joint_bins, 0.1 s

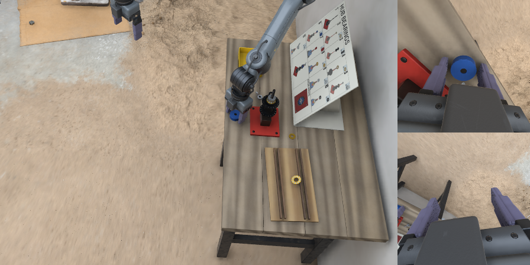R joints 29 -8 -14 65 2 -95 15, 579 -93 1096, 0 0 -100, 0 -100 0, 94. L joints 10 6 4 49 -9 -59 -1, 422 310 834, 0 0 -100, -7 -100 0, 55. Torso joints 736. Base. Camera 1227 813 2153, -41 -35 -84, -70 72 5

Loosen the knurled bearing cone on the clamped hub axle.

128 128 128 128 128 128 128 255 127 128 128 131 128 126 128 150 128 128 128 128
